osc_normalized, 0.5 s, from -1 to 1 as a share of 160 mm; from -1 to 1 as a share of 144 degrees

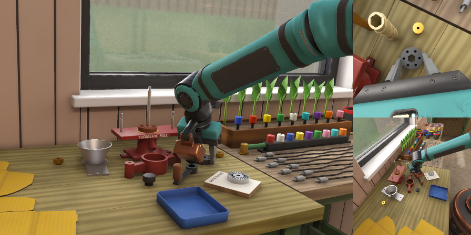R 766 110 16, 32 -30 -90, -67 -74 0, 52. Camera -184 552 372, 91 -34 -23, -34 -94 7

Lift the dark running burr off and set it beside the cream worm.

[0.004, 0.003, -0.003, 0.002, -0.001, 0.000, -0.28]
